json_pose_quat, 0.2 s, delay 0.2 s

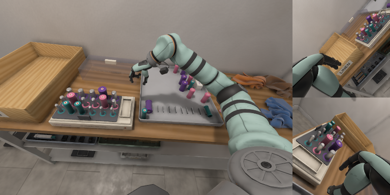R 546 -218 956, 1 1 -100, 57 82 1, 27, tips 13 12 104, 13 67 105, 5 36 62. L 439 431 1094, 0 0 -100, -87 50 0, 81, tips 13 10 103, 18 -89 104, 3 -90 105. Base. Head -27 37. Camera 177 -39 1298, 58 -36 -73, -44 -89 9
{"right": {"position": [0.546, -0.218, 0.956], "rotation": [0.005, 0.299, 0.954, 0.006], "gripper": 0.027, "thumb": [0.013, 0.012, 0.104], "index": [0.013, 0.067, 0.105], "middle": [0.005, 0.036, 0.062]}, "left": {"position": [0.439, 0.431, 1.094], "rotation": [0.001, -0.501, 0.865, -0.001], "gripper": 0.081, "thumb": [0.013, 0.010, 0.103], "index": [0.018, -0.089, 0.104], "middle": [0.003, -0.090, 0.105]}, "base": [0.000, 0.000, 0.000], "head": [-0.472, 0.642]}

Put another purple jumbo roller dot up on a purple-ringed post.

{"right": {"position": [0.544, -0.317, 0.956], "rotation": [0.004, 0.345, 0.938, -0.001], "gripper": 0.028, "thumb": [0.012, 0.012, 0.104], "middle": [0.005, 0.037, 0.062]}}
